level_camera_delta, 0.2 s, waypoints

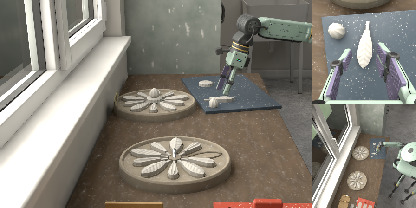R 240 521 1741, -33 94 -2, -7 0 100, 50. Base. Camera 582, -1 31 95, 100 3 0

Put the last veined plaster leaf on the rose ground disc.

R500511501 B500500500
